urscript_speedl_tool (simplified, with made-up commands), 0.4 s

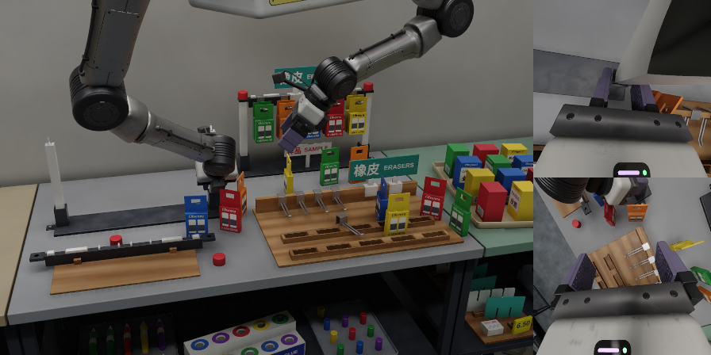R 51 496 1265, -59 81 4, 8 0 100, 94. L -132 643 1328, -16 71 69, 97 0 23, 33. Base. Camera 1583, 0 43 90, 100 0 0

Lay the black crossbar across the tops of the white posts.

right: speedl(in_tool([0.000, 0.000, 0.000, 0.00, 0.00, 0.00]), a=5)
right: rq_move(0)
left: speedl(in_tool([0.000, 0.000, -0.020, 0.00, 0.00, 0.00]), a=5)
left: rq_move(166)
set_base([0.000, 0.000, 0.000])
